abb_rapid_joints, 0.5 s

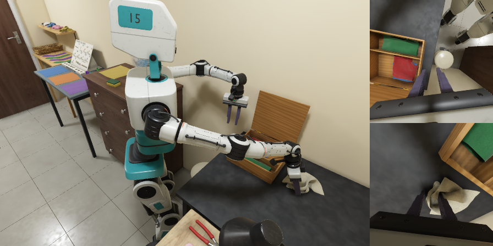R joints 76 21 -98 33 78 -56 -133, 706 -331 19, 33 -16 -93, 46 89 2, 43. L joints 89 17 -84 85 89 -96 -55, 484 44 193, 0 0 -100, -84 54 0, 34. Torso joints 381. Base. Camera 43 -888 883, 14 81 -58, 98 -17 0
T_ROB_R: MoveAbsJ [76.0,20.9,-97.7,33.1,77.8,-55.7,-132.7], vmax, fine, tool0;
T_ROB_R: g_MoveTo 42.6;
T_ROB_L: MoveAbsJ [88.9,16.9,-83.7,84.7,88.5,-95.9,-55.1], vmax, fine, tool0;
T_ROB_L: g_MoveTo 34.2;
Set_torso [380.7];
Set_base [0.0,0.0,0.0];

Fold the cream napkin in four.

T_ROB_R: g_MoveTo 33.6;
